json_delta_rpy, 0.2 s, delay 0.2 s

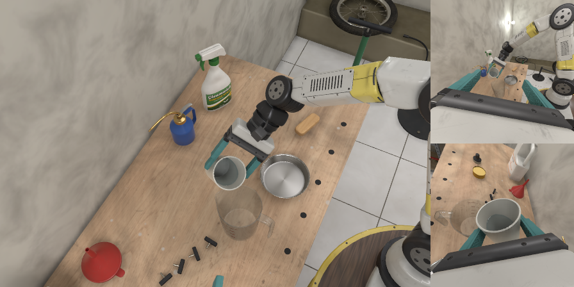R 603 -101 206, 33 63 -70, 86 11 50, 82. L 385 184 488, 36 -85 -39, -93 -27 -27, 110. Camera 354 292 1112, 29 -43 -85, -88 -47 -6

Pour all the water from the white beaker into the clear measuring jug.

{"right": {"position": {"x": -2.4, "y": 4.4, "z": -0.7}, "rotation": {"roll": -3.5, "pitch": -5.3, "yaw": 2.3}, "grip": 0.67}}
